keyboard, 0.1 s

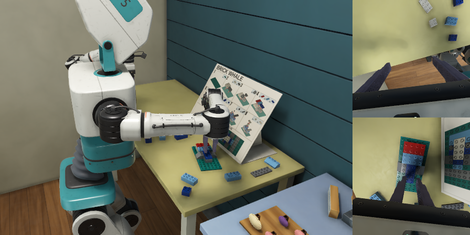R 161 722 1108, 0 100 0, 98 0 18, 30. L -243 596 1472, 0 100 0, 33 0 -94, 128. Base. Camera 1569, 1 45 89, 100 -1 0

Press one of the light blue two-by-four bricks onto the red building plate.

R> d15 r3 s20 q1 z31
